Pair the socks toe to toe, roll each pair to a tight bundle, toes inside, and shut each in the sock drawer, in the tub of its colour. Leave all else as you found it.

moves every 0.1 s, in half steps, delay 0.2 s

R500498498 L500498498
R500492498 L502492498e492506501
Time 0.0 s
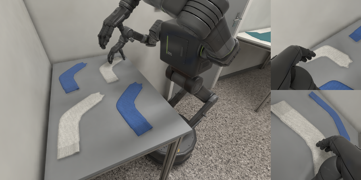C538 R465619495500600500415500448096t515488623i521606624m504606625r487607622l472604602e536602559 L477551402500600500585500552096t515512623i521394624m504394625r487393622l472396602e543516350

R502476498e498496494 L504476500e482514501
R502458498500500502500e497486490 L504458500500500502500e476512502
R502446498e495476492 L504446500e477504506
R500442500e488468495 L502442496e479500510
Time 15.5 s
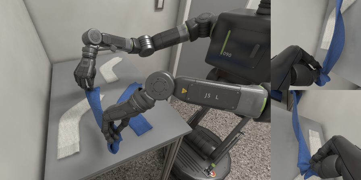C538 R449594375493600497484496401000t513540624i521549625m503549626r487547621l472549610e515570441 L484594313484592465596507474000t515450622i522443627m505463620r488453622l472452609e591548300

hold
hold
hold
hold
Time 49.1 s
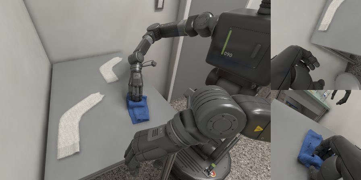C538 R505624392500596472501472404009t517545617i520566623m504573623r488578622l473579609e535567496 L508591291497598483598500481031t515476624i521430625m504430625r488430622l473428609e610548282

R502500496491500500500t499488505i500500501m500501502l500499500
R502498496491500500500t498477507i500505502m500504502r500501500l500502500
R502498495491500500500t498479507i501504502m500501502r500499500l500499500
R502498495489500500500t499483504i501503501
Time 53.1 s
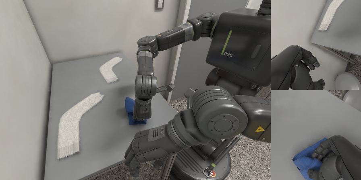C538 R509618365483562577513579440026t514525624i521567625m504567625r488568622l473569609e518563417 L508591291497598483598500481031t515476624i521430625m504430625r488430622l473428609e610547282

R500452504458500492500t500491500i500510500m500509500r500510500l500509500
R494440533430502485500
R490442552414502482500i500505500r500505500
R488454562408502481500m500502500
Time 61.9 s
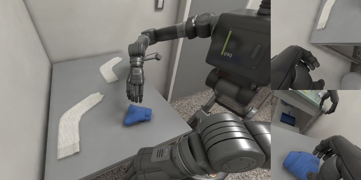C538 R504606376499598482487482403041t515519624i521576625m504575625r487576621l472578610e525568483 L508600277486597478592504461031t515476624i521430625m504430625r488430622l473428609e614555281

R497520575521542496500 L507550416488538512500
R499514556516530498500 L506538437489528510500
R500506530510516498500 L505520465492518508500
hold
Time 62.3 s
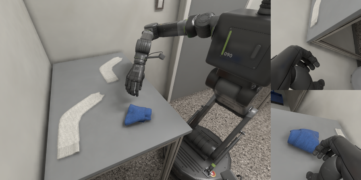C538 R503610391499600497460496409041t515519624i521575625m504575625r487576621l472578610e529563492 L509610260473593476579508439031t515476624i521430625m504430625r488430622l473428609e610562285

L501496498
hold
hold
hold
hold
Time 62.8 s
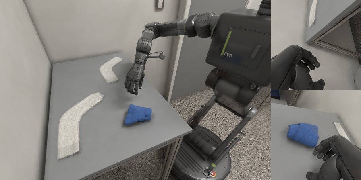C538 R503610392499600498457498410041t515519624i521575625m504575625r487576621l472578610e530562492 L509611259471592476577507436031t515476624i521430625m504430625r488430622l473428609e609562285

L502496501
R501498498
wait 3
B501499499
B503492497
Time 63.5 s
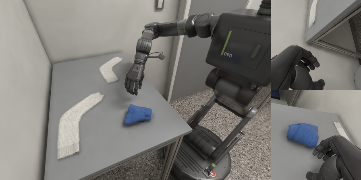C538 R503611392499600498457498410041t515519624i521575625m504575625r487576621l472578610e530563492 L509611259471592475577507436031t515476624i521430625m504430625r488430622l473428609e609562285

B507481492
B512469487
B517458483
B520449480
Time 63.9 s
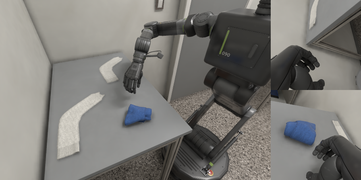C538 R498610398499600499456498410041t515519624i521575625m504575625r487576621l472578610e525563498 L501611265470592477575508435031t515476624i521430625m504430625r488430622l473428609e600562290

B522444477
B523441475
B522441475
B521444477
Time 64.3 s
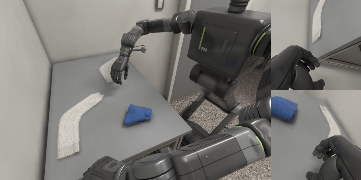C538 R476611422499600498450498414041t515519624i521575625m504575625r487576621l472578610e511563519 L470611289469592478571507430031t515476624i521430625m504430625r488430622l473428609e572562307

B520449479
B517457482
B513467486
B509478491
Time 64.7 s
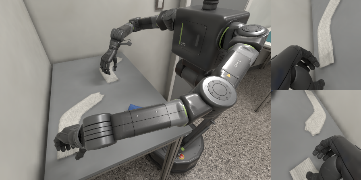C538 R458611446499600498444498417041t515519624i521575625m504575625r487576621l472578610e500563540 L444611314468592480566507425031t515476624i521430625m504430625r488430622l473428609e548562324

B504490496
hold
hold
hold
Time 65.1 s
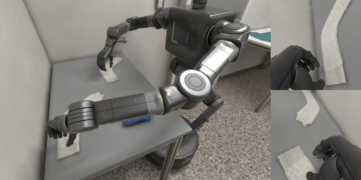C538 R454611452499600498443498418041t515519624i521575625m504575625r487576621l472578610e497563546 L438611320467592481565507424031t515476624i521430625m504430625r488430622l473428609e542562329

hold
hold
hold
hold
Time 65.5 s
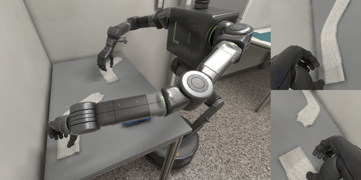C538 R455611452499600498443498418041t515519624i521575625m504575625r487576621l472578610e497563546 L438611320467592481565507424031t515476624i521430625m504430625r488430622l473428609e541562329

hold
hold
hold
R502520500
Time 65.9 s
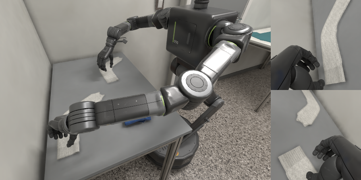C538 R455610452499600498443498418041t515519624i521575625m504575625r487576621l472578610e497563546 L438611320467592481565507424031t515476624i521430625m504430625r488430622l473428609e541562329

R503542503
R505560503
R503560503
R503550503
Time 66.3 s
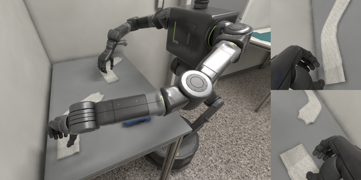C538 R455618453499600498443498418041t515519624i521575625m504575625r487576621l472578610e498565546 L438611320467592481565507424031t515476624i521430625m504430625r488430622l473428609e541562329

R504536499
R511518480
R523504458
R534502438500498500500
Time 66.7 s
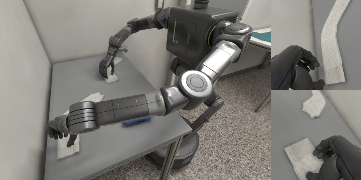C538 R455625452499600498443498418041t514518624i521575625m504575625r487576621l472578610e498568545 L438610320467592481565507424031t515476624i521430625m504430625r488430622l473428609e541562329

R539502425
R544502416500496500500t502501500
R550502409500496500500t503501500
R553502406500496500500m500501500
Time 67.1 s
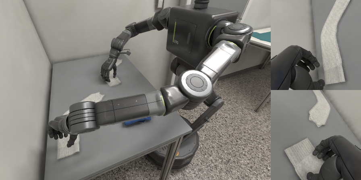C538 R462625439499600499444499417041t513518624i521575625m504575625r487576621l472578610e494576536 L438611320467592481565507424031t515476624i521430625m504430625r488430622l473428609e541562330

R553502404500496502500e474546415
R554502402500496502500e475542411
R553502406500496500500t503501501
R549502413500496500500
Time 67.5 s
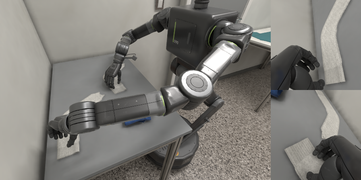C538 R472625420499600499446498416041t514518624i521575625m504575625r487576621l472578610e488585520 L438611320467592481565507424031t515476624i521430625m504430625r488430622l473428609e541562329

R545502421
R538502431498498500500
R530498446498498500500
R517472467t502501500
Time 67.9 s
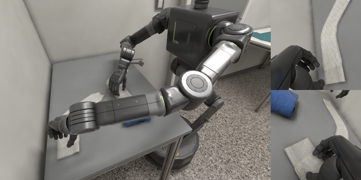C538 R480625404499600499448499414041t515518625i521575625m504575625r487576621l472578610e486591503 L438611320467592481565507424031t515476624i521430625m504430625r488430622l473428609e541562329

R497446487500502502500
R461444492499506504500t499500499
R430464493501512504500
R408482489503516505500t498499500e482474483
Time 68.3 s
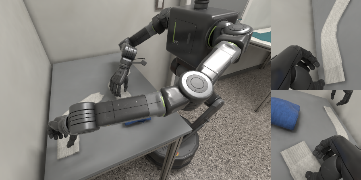C538 R479618399499600499447498415041t517519625i521575625m504575625r487576621l472578610e484589497 L438611320467592481565508424031t515476624i521430625m504430625r488430622l473428609e541562329

R402486488503516505500e483474479
R400490487500516506500e483476477
R400490489500516506500
R403490490500516506500
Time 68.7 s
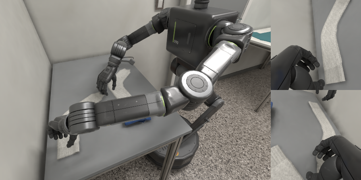C538 R460615397496600501439498421042t515518625i521575625m504575625r487576621l472578610e481584493 L438611320467592481565508424031t515476624i521430625m504430625r488430622l473428609e541562329

R416488489501514504500
R450494494
R482496499
R501498502500500502500
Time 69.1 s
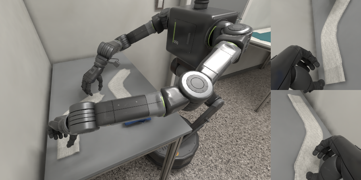C538 R443614395493600502432497427042t515518625i521575625m504575625r487576621l472578610e478581488 L438611320467592481565508424031t515476624i521430625m504430625r488430622l473428609e541562329

hold
hold
hold
hold
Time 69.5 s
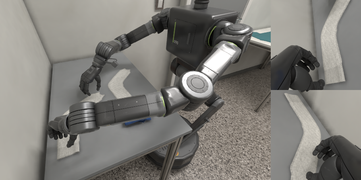C538 R443614395493600502432496427042t515518625i521575625m504575625r487576621l472578610e479581488 L438611320467592481565508424031t515476624i521430625m504430625r488430622l473428609e541562329

R500498502
hold
hold
R501498502
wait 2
R503518505 L503522505
R502538509 L504546509
R501550511 L503562511
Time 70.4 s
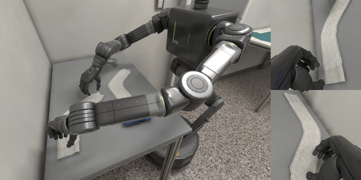C538 R443615395493600502432496427042t515518625i521575625m504575625r487576621l472578610e479581488 L438612320467592481565508424031t515476624i521430625m504430625r488430622l473428609e541563329

R499544510 L504558509
R502536507 L503546505500498500500
R501524502 L503532505
R504512501 L503514503
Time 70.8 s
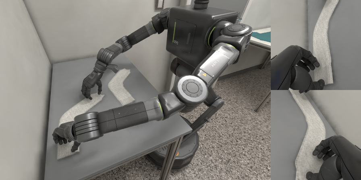C538 R443624397493600502432497427042t515518625i521575625m504575625r487576621l472578610e481585490 L438624321467593481565507425031t515476624i521430625m504430625r488430622l473428609e540568333

hold
hold
Rt501500500
Rt502500500 Lt502500501
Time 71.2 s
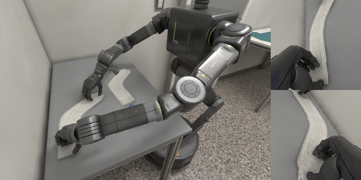C538 R443625396493600502432497427041t514519624i521575625m504575625r487576621l472578610e481586490 L438625322467592481565507425031t514476624i521430625m504430625r488430622l473428609e540569333

Li501500500
R500502502 L500502500t502501501
Rt501505500i500495500m500495500r500495500l500496500 Lt502495500i500505500m500504500r500506500l500505500
Lt501495500
Ri500495500m500495500r500495500l500496500 Lt501495500i500505500m500504500r500506500l500505500
R502502500t500504500i500495500m500495500r500495500l500496500 Lt501495500i500505500m500504500r500506500l500505500
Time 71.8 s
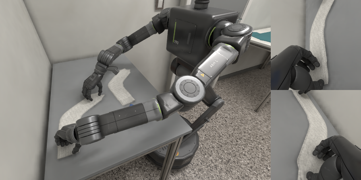C538 R443625397493600502432497427037t515520624i521573625m504573625r487573621l472576610e481586490 L438625321467592480566507425027t514474624i521432625m504432625r488433622l473431609e539569334

Rt500504500i500495500m500495500r500495500l500495500 Lt501496500i500505500m500504500r500506500l500505500
Rt500504500i500495500m500495500r500495500l500495500 Lt501496500i500506500m500504500r500506500l500505500
Rt501505500i500494500m500495500r500495500l500495500 Lt501495500i500506500m500504500r500506500l500505500
Rt501505500i500494500m500495500r500495500l500494500 Li500506500m500504500r500506500l500505500
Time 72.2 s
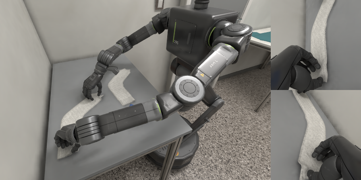C538 R443625397493600502432497427027t514524624i521567626m504567625r487567621l472570610e481586490 L438625321467592481566508425016t514469624i521438626m504437625r488440622l473437609e539569334

Rt501505500i500494500m500495500r500495500l501494500 Lt501495500i500507499m500504500r500506499l500506500
Rt501505500i500494500m500495500r500495500l501494500 Lt501495500i500507499m500504500r500506499l500506500
Rt500505500i500493500m500495500r500495500l500494500 Lt500495500i500507499m500504500r500506500l500506500
Rt500505500i500493499m500495500r500495500l500494500 Lt500495500i500506500m500505500l500506500
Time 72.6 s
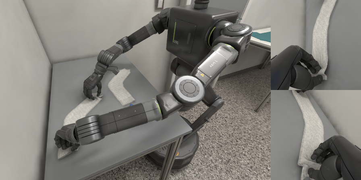C538 R443625397493600502432496427016t515529624i521560626m504561625r487561621l472563610e481586490 L438625322467592481565508425005t515463624i521444626m504442625r488448622l472444610e539569334

Rt500505500i500492499m500495500r500495500l500494500 Lt500494500i500502500m500505500
Rt500505500i500493499m500494500r500495500l500494500 Lt501492499i500501499m500505500
Rt500505500i500494499m500494500r500495500l500494499 Lt501493499m500505500
Rt500506500i500494499m500494500r500495500l500494499 Lt501497499m500506499
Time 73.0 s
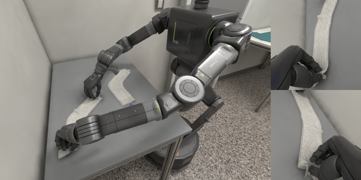C538 R443625396493600502432496427004t515534625i521553626m504555626r487555622l472556610e481586490 L438625322467592481566508425000t514462626i521446626m504446626r488453622l472450610e540569334

Rt501506500m500494500r500495500 Lt501495498i500504499m500502499
Rt501505499i499498499m500498499r500496500 Lt502477491i499513495m500506496
Rt502522492i498489495m501492496 L504504501t505461480i498521491m501510494
Rt505538481i497480490m502488493 Lt508451469i498528486m501513492
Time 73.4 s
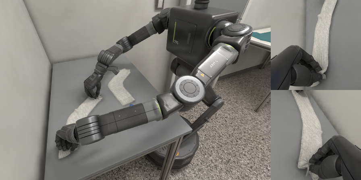C538 R443625396492600502432496427000t514537626i522549625m503550627r487549622l472549609e481586490 L438625322467592481566508425000t515461626i521445626m504449626r488453622l472451610e539569334

Rt508549470i496474485m502484491
Rm503486492
R501488502t508545471 L504492501t507453470
R503462503 L507466506
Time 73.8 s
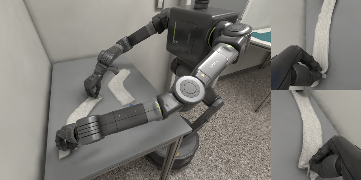C538 R443625396493600502432496427000t513542624i521547625m503548626r487547622l472549609e481586490 L438625322467592481565508425000t515458625i521445626m508449625r488453622l472451610e540569334

R506434501 L508434508
R510414502e480462497 L512410511e522460462
R512408503 L513404514
R510406502 L511404513
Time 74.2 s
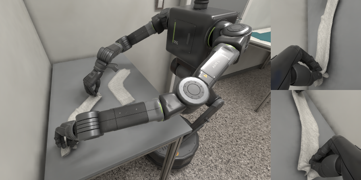C538 R444617396493600502432496427000t513543624i522547625m503549626r487547622l472549609e479582490 L439617323467592481566507425000t515458625i521445626m508449625r488453622l472451610e544565328

R508412500 L509412513
R506420500 L507418512
R506442501 L506440510
R505468503 L505468505
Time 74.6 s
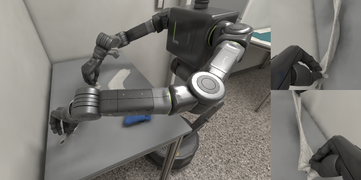C538 R445600397492600502432496427000t513543624i522547625m503549626r487547622l472549609e476574488 L441599325467592480566507425000t515458625i521445626m508449625r488453622l472451610e547558323

hold
hold
hold
hold
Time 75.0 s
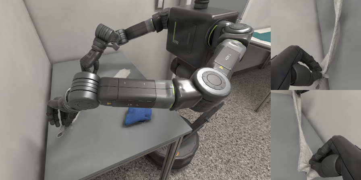C538 R446594397493600502432496427000t513543624i522547625m503549626r487547622l472549609e475573488 L441594326467592481566507425000t515458625i521445626m508449625r488453622l472451610e547556323

L501498502
L501500504
hold
hold
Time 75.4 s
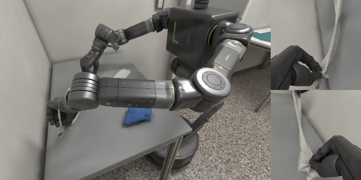C538 R446594397493600502432496427000t513543624i522547625m503549626r487547622l472549609e475573488 L441594326467593481566507425000t515458625i521445626m508449625r488453622l472451610e547556323

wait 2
R502498500
Re510526484
Re522552470
Re533566459
